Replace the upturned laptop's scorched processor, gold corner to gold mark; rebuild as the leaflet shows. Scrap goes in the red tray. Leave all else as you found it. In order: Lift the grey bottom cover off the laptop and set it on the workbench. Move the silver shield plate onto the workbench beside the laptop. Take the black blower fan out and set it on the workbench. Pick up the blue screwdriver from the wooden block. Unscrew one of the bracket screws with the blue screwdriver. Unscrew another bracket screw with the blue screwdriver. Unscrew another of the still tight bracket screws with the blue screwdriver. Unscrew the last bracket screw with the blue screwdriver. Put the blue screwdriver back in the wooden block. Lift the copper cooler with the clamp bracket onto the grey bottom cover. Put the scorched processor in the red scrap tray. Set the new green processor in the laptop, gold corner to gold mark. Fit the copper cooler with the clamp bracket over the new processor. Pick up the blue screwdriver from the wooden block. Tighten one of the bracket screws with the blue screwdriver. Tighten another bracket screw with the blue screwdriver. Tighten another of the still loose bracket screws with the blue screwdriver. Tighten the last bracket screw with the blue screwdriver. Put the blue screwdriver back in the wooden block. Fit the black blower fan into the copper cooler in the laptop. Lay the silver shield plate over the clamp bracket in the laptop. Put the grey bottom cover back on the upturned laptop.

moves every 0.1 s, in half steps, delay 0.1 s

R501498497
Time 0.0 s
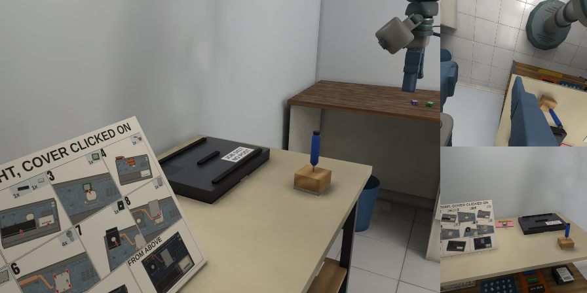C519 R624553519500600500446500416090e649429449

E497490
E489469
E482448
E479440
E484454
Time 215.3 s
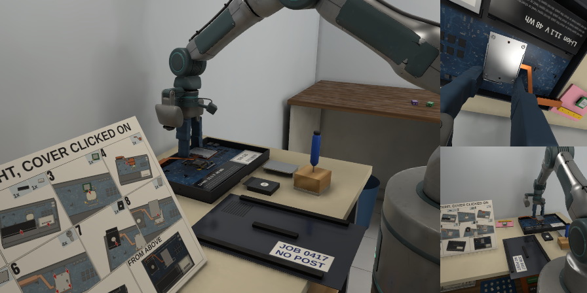C519 R475598514494599490458489410055e545485472

R546496420502462499500
R546496420501462497500
R544496421501462498500
R545496421500462498500
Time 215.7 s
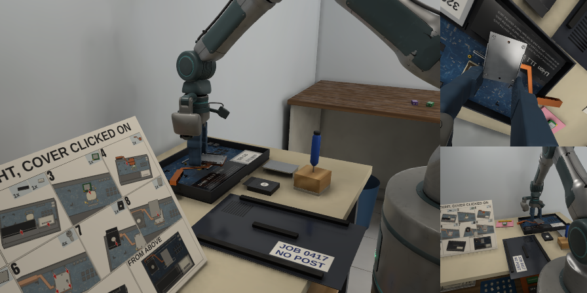C519 R483598499497600491483491402055e548474464

R546498421500462498500
R547498420500462498500
R546498421500462498500
R546496422500462500500
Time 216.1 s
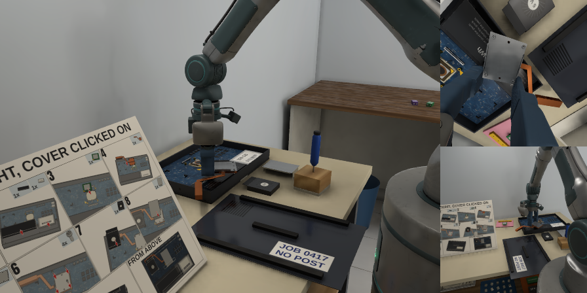C519 R492598483500600492510492401055e552467456

R545496422498462498500
R545496420499462498500
R545498422499462498500
R545498421498462499500
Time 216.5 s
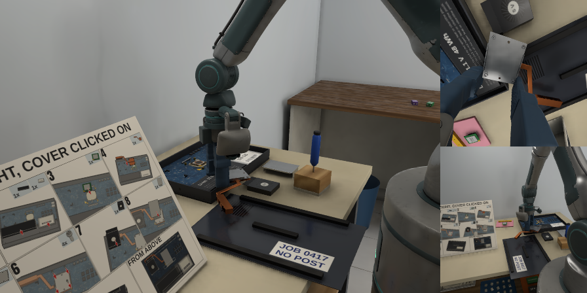C519 R501598467503600493535492407055e555461448

R545496422498462499500
R547496421498462499500
R547496423498462496500
R547498423497462498500
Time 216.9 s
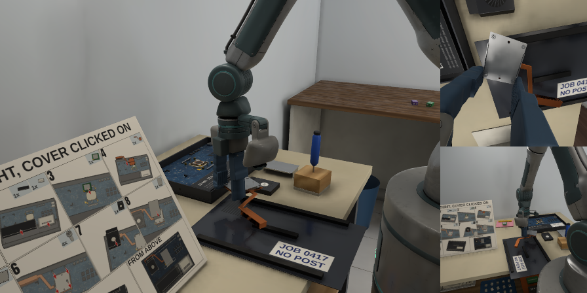C519 R510598451506600494559492420055e558456439

R544498422497462497500
R545498421496464499500
R543498426496464498500
R537508440496470498500
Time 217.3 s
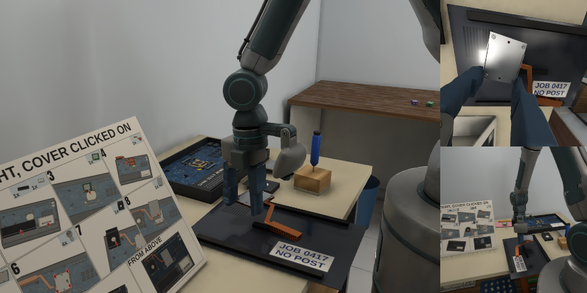C519 R518598436508599494578490438055e561453431

R526518457496478498500
R515534479
R507538492
R504526500500500500500
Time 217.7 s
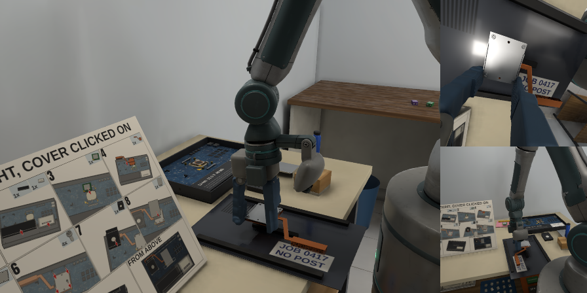C519 R523602426511599494587488452055e559453426

R503508501
hold
hold
hold
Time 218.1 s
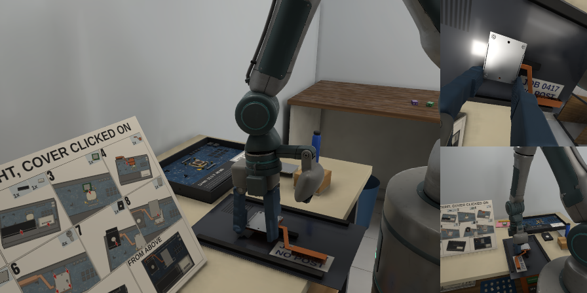C519 R524606426511599494587488452055e556455426

hold
hold
hold
R504496503
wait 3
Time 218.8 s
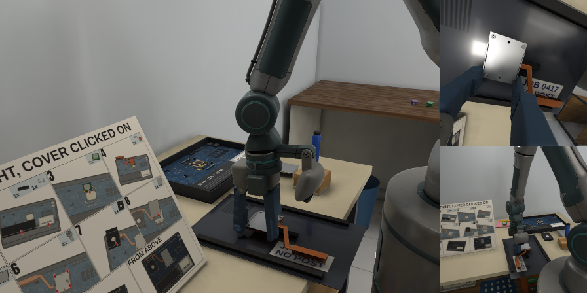C519 R524606426511599494587488452055e556455427

R503504501
R503508501
R503506501
hold
hold
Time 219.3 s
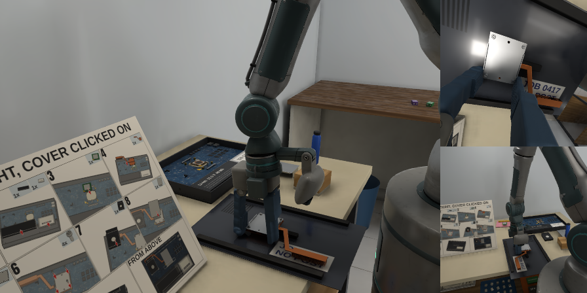C519 R524607426511599494587487452055e555456427

R503498501
R503500501
R503504501
R503498501
hold
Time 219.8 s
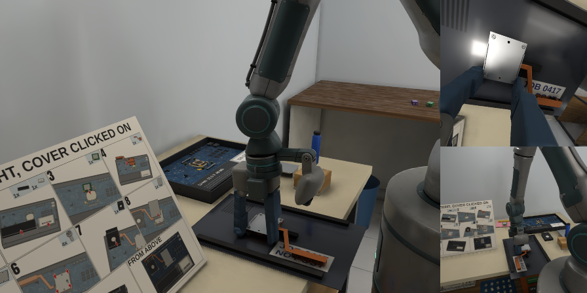C519 R524608426511599494587488452055e555456427

hold
hold
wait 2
R503496501500500500510
R503496501500500500507
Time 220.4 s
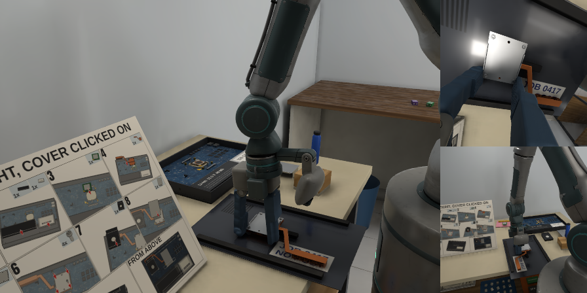C519 R524608426511599494587488452055e555456427

hold
hold
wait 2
R503496498
hold
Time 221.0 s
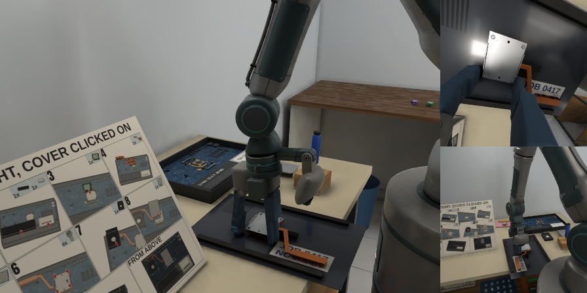C519 R524607426511599494587487452062e555456427

hold
R503498501
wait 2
R503482501
R503466501
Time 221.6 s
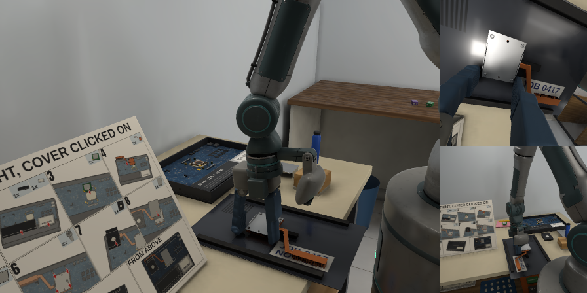C519 R524607426511599494587487452062e555456427

R500454509501504502500
R496456521502508503500
R485470546505520504500
R476486565506530506460
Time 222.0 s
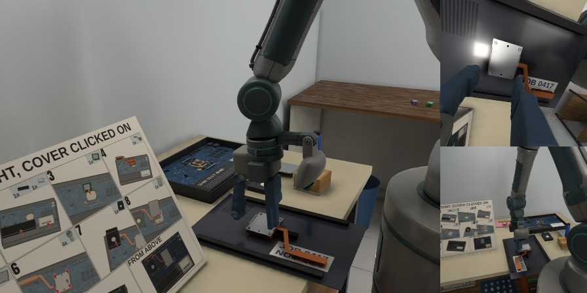C519 R523599429509599495585489448062e562452427

R472496578507536507460
R471498581507536510460
R472498581508536509464
R473498581507536510500
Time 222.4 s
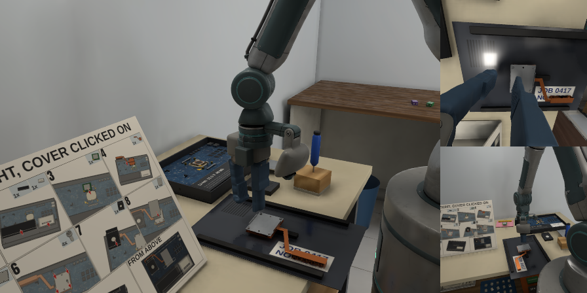C519 R517598444503600497570496429022e563452433

R471496582506536511500
R470496581505536509500
R469496581505536511500
R471498581504536509500
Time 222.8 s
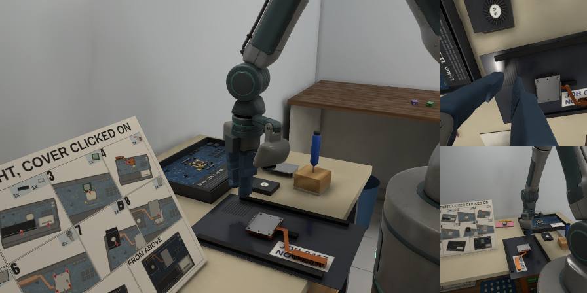C519 R511598461497600500550502414020e562454441

R473498581503538511500
R471498581503538512500
R471498581504536512500
R471496581503536511500
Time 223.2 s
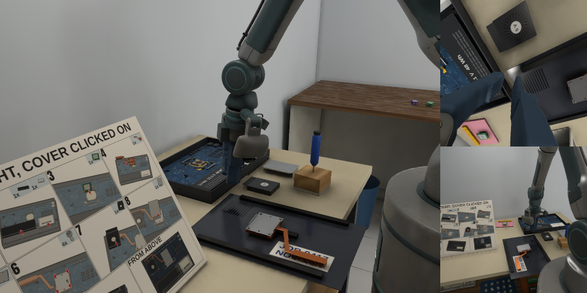C519 R505598477489599503526506404020e561456449

R471496579501536513500
R470496580500536512500
R471496581499536512500
R470496581499536514500
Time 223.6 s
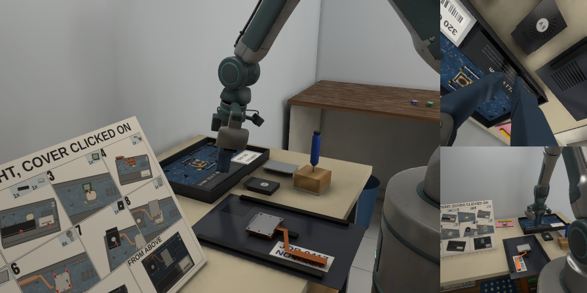C519 R499598493483598506501507400020e560460456

R470496581498536514500
R470496579499536514500
R470498581498534514500
R470498578497534515500
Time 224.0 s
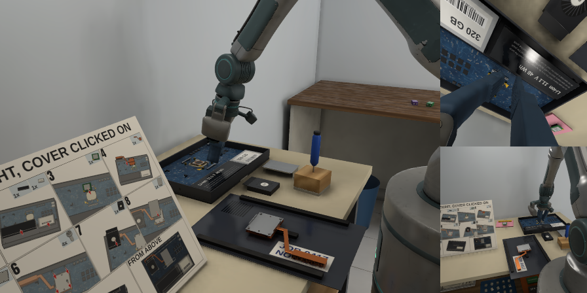C519 R493598510476597510475503403020e559464463

R472496578496534514500
R473494573496532514500
R480496559497526512500
R485496541498518510500
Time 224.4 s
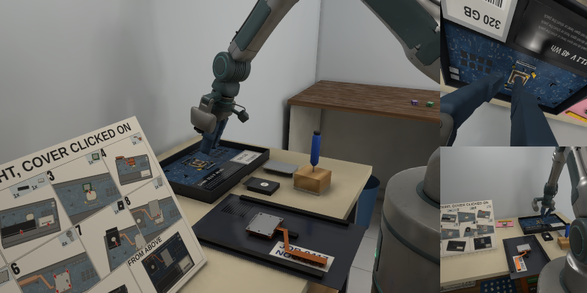C519 R487598525470595512454497411020e558470471

R493496520498510505500
hold
hold
R501498497
hold
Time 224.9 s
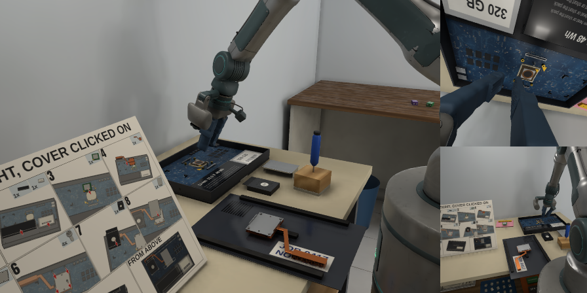C519 R485597529468594513448494415020e558472474

hold
hold
R500498496
hold
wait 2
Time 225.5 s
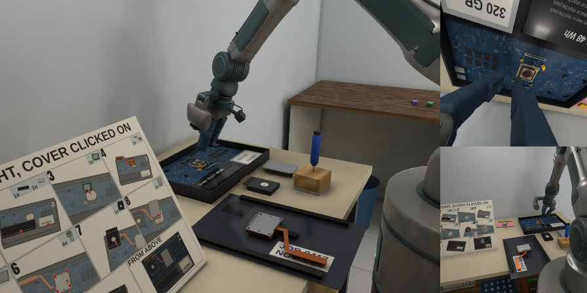C519 R485598529468594513449494414020e558472473

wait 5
R502512499
R502528499502500499500
R502532499
R501522497
R501510497
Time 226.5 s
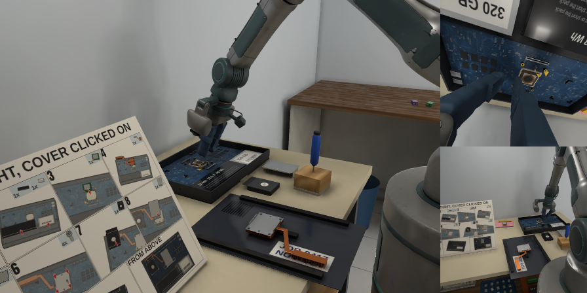C519 R485602529468594514449495414020e556475475

hold
R502498499
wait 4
R502500499
R502504499
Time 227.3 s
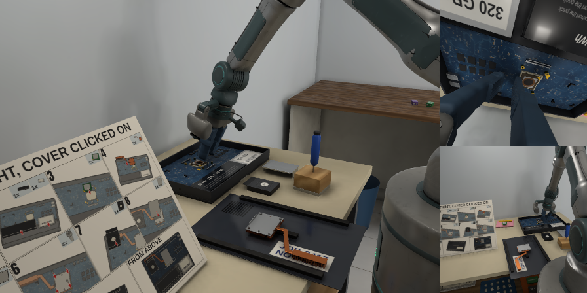C519 R485604529468594514449495414020e556475475

R500506500
R499504498
R502498499
R501498497
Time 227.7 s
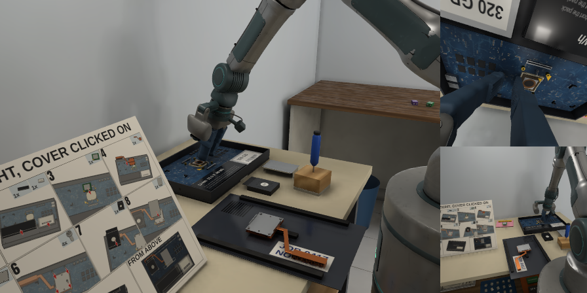C519 R485605529468594514449495414020e555476476

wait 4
R501496497
R501494497498500501500
R498494497
R498496497
R498498494
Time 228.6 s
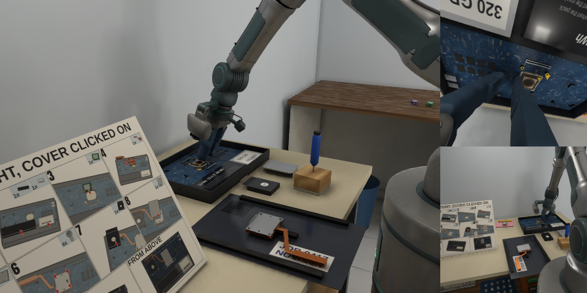C519 R485605529468594513449494414020e556476475

R497500492
R497498492
hold
R501496497
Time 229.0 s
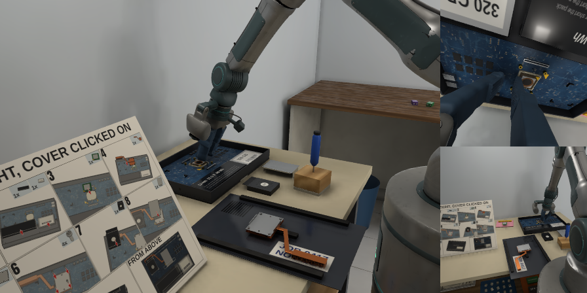C519 R485604528468594513449494414020e555476475

R501492497
R505492497
R507494496
hold
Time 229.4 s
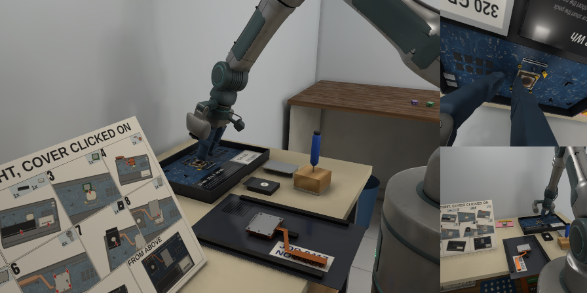C519 R485604528468594513449494414020e555475475

R504500500
R505500504
R507498507500500500521
R506488506
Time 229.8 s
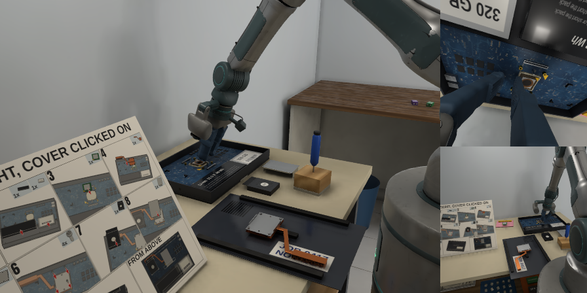C519 R486604528468594513449494414020e556475475

R504482502
R502484499
hold
hold
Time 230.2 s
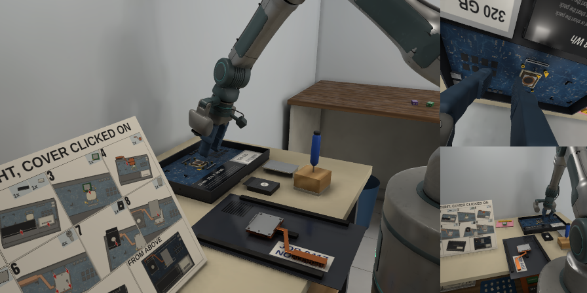C519 R486602529468594513449494414041e557474475

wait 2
R498506497500500500479
R493512497
R493512497
hold
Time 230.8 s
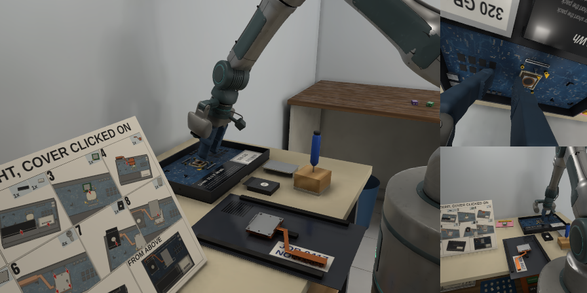C519 R485604529468594513449494414029e556475475

hold
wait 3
R502498499
R502502499
R502504499
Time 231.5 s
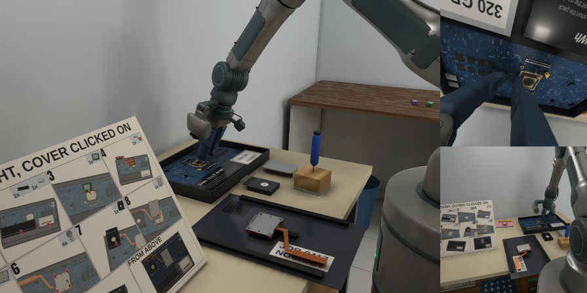C519 R485604529468594513449494414020e556476475

R502504499
R502502499
R502498499
hold
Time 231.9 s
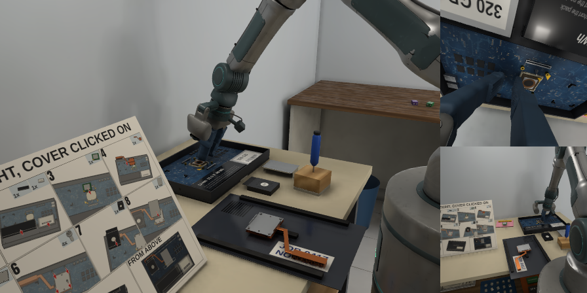C519 R485605529468594513449494414020e555476476

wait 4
R498498494502500499500
R496498490
R496496490503500501500
hold
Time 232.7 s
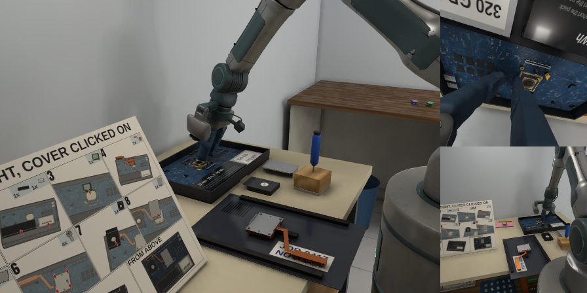C519 R485605529469594513448495414020e555476475

R499494494
R500492493
R502492492
R504494491
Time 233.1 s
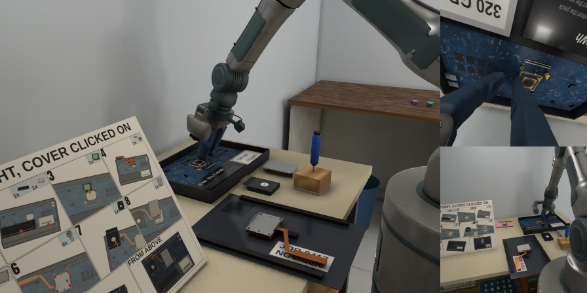C519 R485604529468594514449496414020e555475475

R505498490
R505500492
R505502497
R506500501499500498521
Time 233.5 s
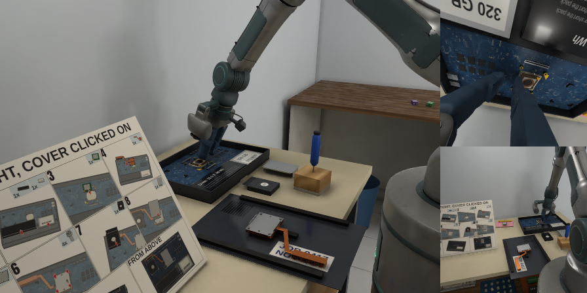C519 R486604528468594515448496414020e556475474

R504490502
R503482501
R502484499
hold
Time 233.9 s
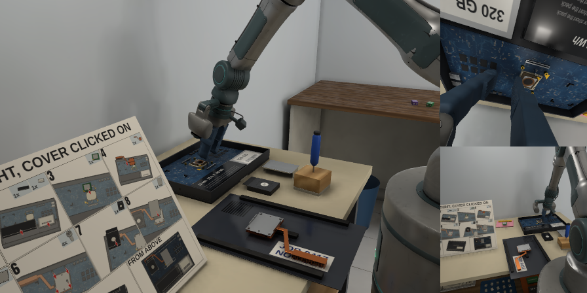C519 R486603529469594514449496414041e556474474

hold
hold
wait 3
R488492484493502500500
R473490468485506498500
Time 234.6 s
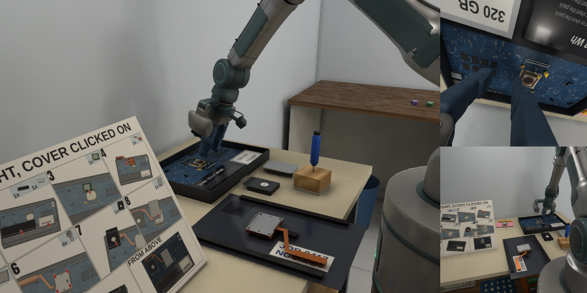C519 R486602529469594514448496414041e557474474

R460492457480510494500
R458500456478510493500
R470510468485508496500
R486518481492504499500
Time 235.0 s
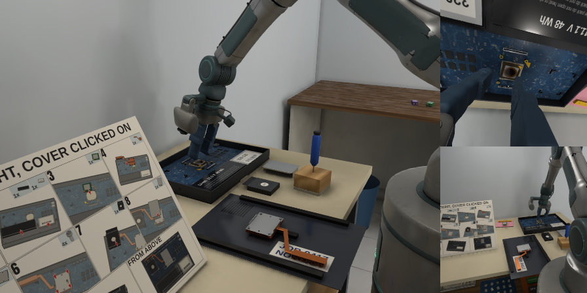C519 R478601521473596503443486419041e553477473

R498514491
R500504497
hold
hold
R502500499
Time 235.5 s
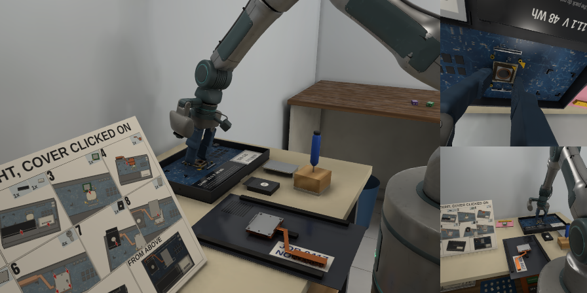C519 R477604520473596501442485420041e551479474

R502502499
R503504500
R503504500
R502504499
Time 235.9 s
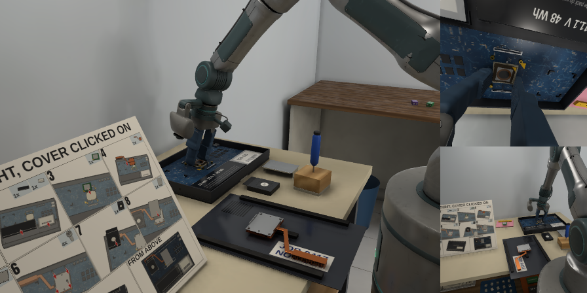C519 R477605520473596501442485420041e551480474

R502498499500500500503
hold
hold
R502498499
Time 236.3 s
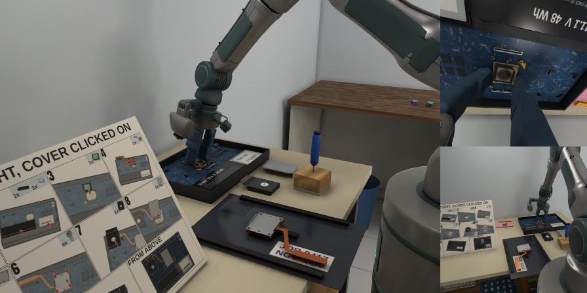C519 R477605520473596501442485420043e550480474

hold
hold
R501498502
R504498505500500500491
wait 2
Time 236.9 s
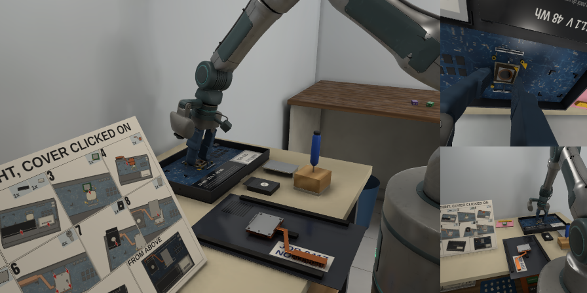C519 R478605520473596501442485420043e551480474

hold
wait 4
R502492499
R502484499
R503470500
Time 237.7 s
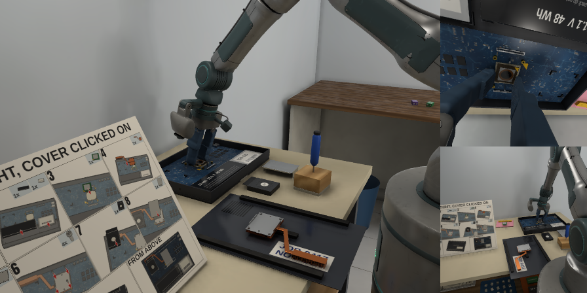C519 R478605521473596501442485420036e551480474

R499460496
R484464482500494500500
R463480466498486497500
R443488448498480494500
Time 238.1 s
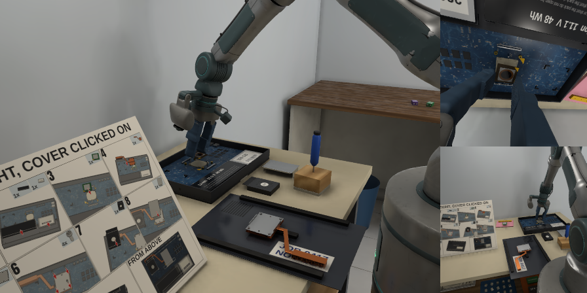C519 R477599520473596501443485420036e552477472

R428488438498476494500
R423484431498476494500
R427484434497476495500
R440488444497480495500
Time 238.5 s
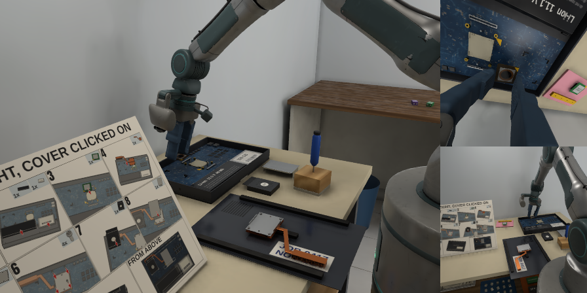C519 R463597509478597496455486412036e545481468

R455490460498484496500
R477494478
hold
R502496499
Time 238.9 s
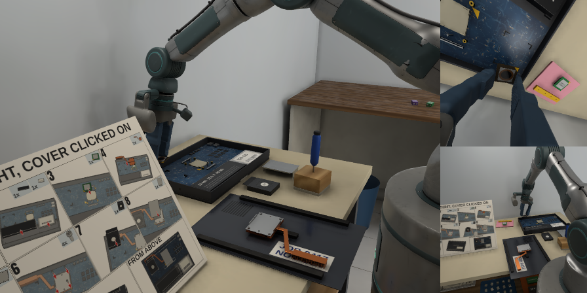C519 R453595500482598493464486408036e539486464

hold
hold
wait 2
R503498501
hold
